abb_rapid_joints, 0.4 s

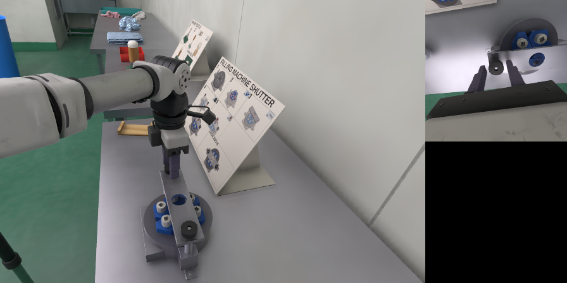R joints 23 101 -96 99 -80 83 39, 706 234 120, 0 0 -100, 59 -81 0, 44. Torso joints 686. Base. Camera 858 -194 503, -11 82 -56, 98 19 8
MoveAbsJ [22.6,100.9,-95.5,98.8,-79.8,82.8,39.1], vmax, fine, tool0;
g_MoveTo 44.0;
Set_torso [685.9];
Set_base [0.0,0.0,0.0];

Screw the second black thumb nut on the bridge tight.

MoveAbsJ [22.6,98.7,-93.7,98.7,-81.6,85.2,-11.4], vmax, fine, tool0;
